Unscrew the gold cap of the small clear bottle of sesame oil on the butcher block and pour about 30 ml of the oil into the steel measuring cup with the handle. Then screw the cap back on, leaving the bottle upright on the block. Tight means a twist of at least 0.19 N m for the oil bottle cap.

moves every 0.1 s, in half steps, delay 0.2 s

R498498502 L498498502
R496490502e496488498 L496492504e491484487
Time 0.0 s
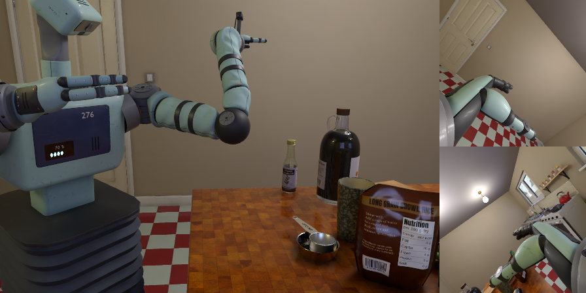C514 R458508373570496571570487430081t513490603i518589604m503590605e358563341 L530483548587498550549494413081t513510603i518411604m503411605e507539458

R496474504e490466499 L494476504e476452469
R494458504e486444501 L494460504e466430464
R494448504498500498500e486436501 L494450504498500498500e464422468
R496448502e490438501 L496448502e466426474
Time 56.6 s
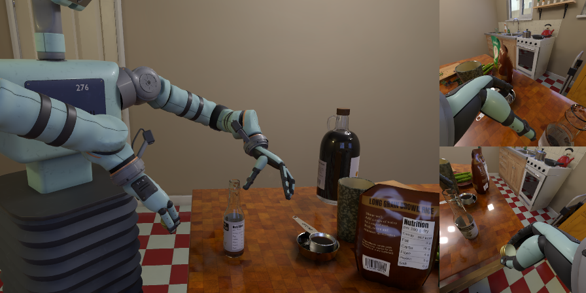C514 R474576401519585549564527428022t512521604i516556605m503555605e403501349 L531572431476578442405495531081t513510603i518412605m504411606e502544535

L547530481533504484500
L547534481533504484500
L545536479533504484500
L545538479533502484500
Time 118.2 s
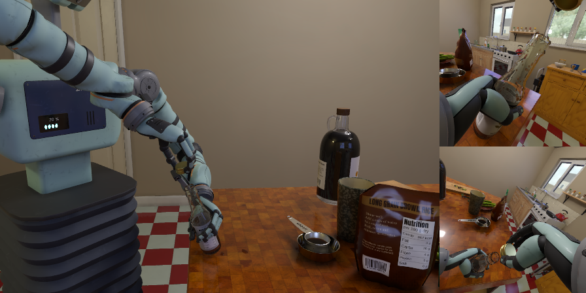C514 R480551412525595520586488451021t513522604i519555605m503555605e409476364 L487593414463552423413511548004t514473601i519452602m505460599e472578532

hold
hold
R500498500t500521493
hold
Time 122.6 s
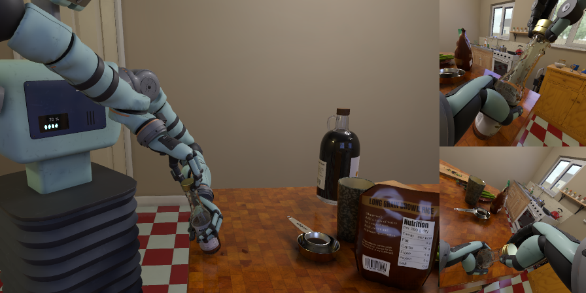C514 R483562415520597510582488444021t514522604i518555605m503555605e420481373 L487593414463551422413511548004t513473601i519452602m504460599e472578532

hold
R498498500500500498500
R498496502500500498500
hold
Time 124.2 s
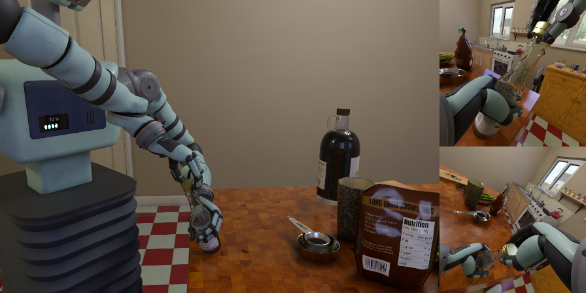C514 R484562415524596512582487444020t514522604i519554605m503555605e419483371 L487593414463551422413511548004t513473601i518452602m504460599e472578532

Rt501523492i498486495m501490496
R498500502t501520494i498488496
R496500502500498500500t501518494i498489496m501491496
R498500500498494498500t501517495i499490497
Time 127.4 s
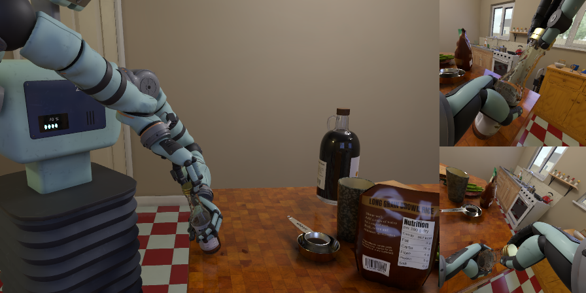C514 R484564415522597513566495425022t512521604i517555605m503556605e423484375 L487593414463551422413511548004t512473601i518452602m504460599e472578532

hold
R498498500510508497500t502518495i500491498m501491497
R498498498520524497500t502520494i500490497m501491496
R500500496524554503500i500489497
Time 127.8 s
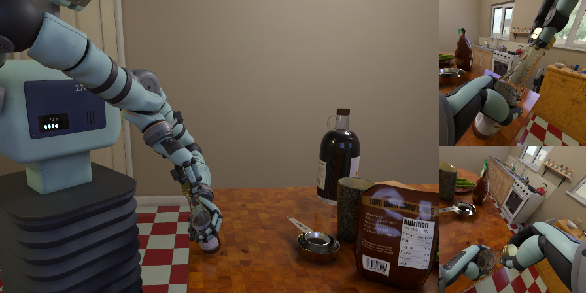C514 R484564415521597513559498420022t512521604i517555605m503556605e424485376 L487593414463551422413511548004t512473601i518452602m504460599e472578532

R500500496523580513500
R498498500523590519500t503520494
R498498502523592521500
R498500500525594520500
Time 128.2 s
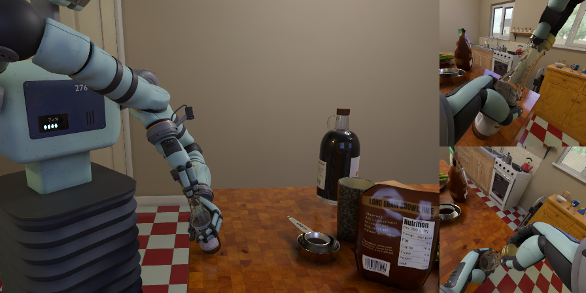C514 R484564414525595520516516403021t512521604i518554605m504556605e427489378 L487593414463551422413511548004t512473601i518452602m504460599e472578532

R498500498525594518500e519538515
R496500498523592519500
R496500498523592521500
R496500500525592520500
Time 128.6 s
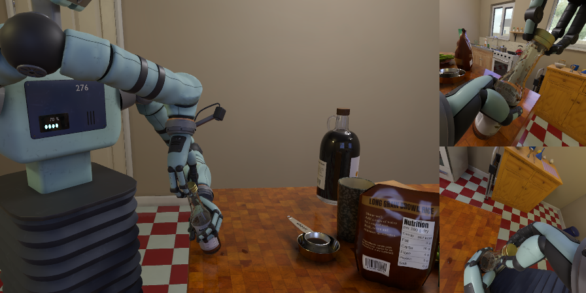C514 R484564415525595520454530417021t513521604i518554605m504556605e430494382 L487593414463551422413511548004t512473601i518452602m504460599e472578532

R496500500523592519500
R496500500523592519500
R496500500525592518500e490560469
R496500500525592518500
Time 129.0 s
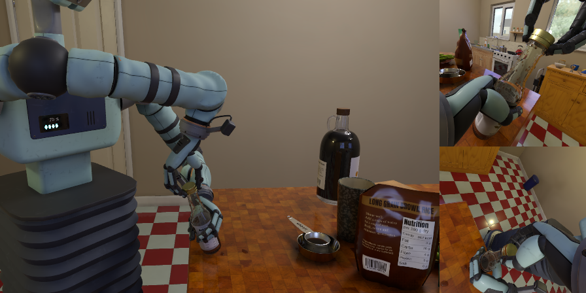C514 R483565415525595519406528483021t513521605i518554605m504556605e431506380 L487593414463551422413511548004t512473601i518452602m504460599e472578532

R496500500523592519500
R496500500523592519500
R498500502525592518500
R498498502525592518500
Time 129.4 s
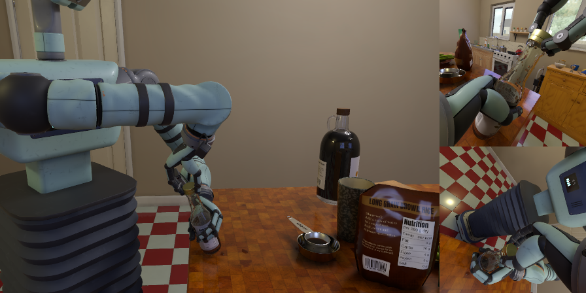C514 R483565415525595520412514545021t513521605i518554605m504556605e427516373 L487593414463551422413511548004t512473601i518452602m504460599e472578532

R498498502523590519500e443588461
R498498502519570513500
R498498502513546509500
R500498502510536507500
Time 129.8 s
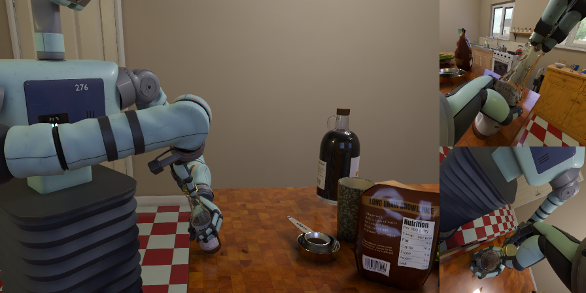C514 R483565415524595520461491592021t513521605i518554605m504555605e416533363 L487593414463551422413511548004t512473601i518452602m504460599e472578532

R500498502510534505500
R498498502508534505500
R498498502508532505500
R500498502506520504500
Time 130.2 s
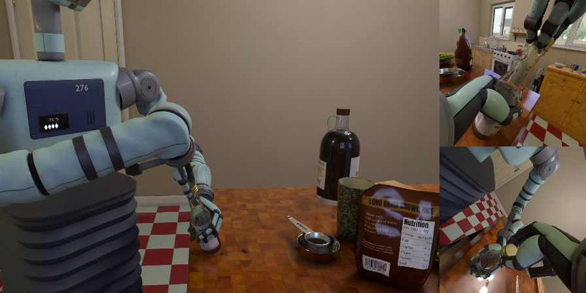C514 R483565415525595521493481598021t513521605i518554605m504555605e410542361 L487593414463551422413511548004t513473601i518452602m504460599e472578532

hold
Rt504521493m500492497
hold
R498498500t504516495i499492497m500494498
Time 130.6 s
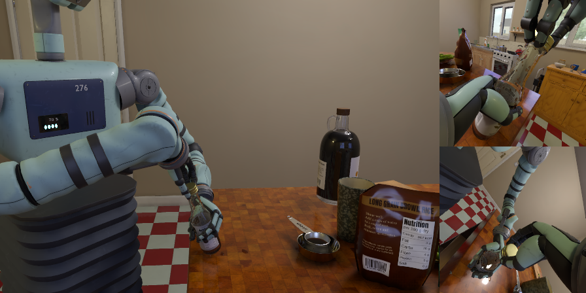C514 R483565415525595521508477597021t512521605i518554605m504556605e407546360 L487593414463551422413511548004t512473601i518452602m504460599e472578532

Rt501505499i499497499m500498499
Rt500499500i500501500m501500500
Rt499499500i500502500m500501500
Rt500499500i500502500m500502500
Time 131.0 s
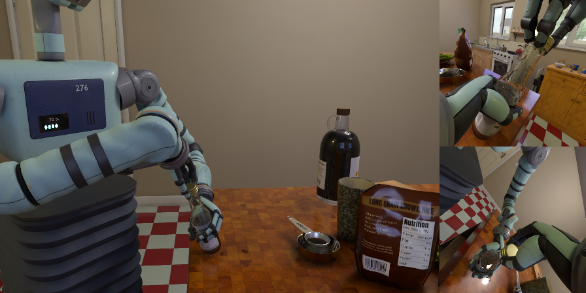C514 R483565415525595521508477597022t512520604i518554605m504556605e407546360 L487593414463551422413511548004t513473601i518452602m504460599e473578532

Rt500499500i500502500m500503500 Lt505468483i498514495m501508495
Rt500496500i500506500m500506500
Rt501490499i500512500m500511500
Rt501487500i500515501m500514501 Li500512497
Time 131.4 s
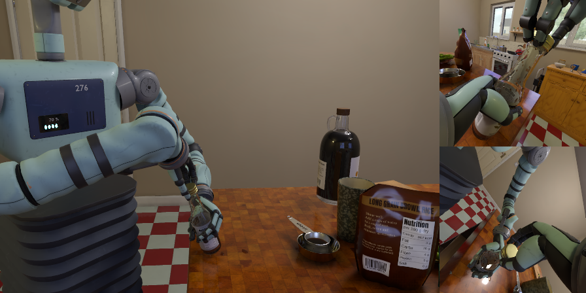C514 R483565415525595521508477597027t512518605i518556605m504558605e407546360 L487593414463551422413511548004t513473601i518452602m504460599e472578532

Rt501490500
Rt500495500i499506500 Lt505466483i501520491m501506500
hold
Rm499501500
